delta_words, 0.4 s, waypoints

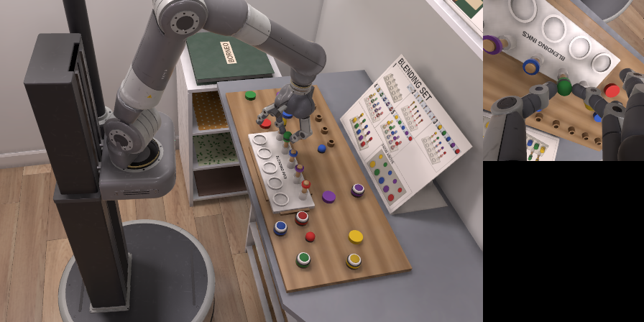R 212 983 1044, -3 100 3, -68 -4 73, 22, tips 0 -22 175, 30 95 176, 0 23 177, -30 96 176. Base. Camera 1098, 5 73 68, 100 -7 0

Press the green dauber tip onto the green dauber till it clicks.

R right 2 up 16 tipaway 0 open 7t500495500i500504498m500503499r500504498 B500500501
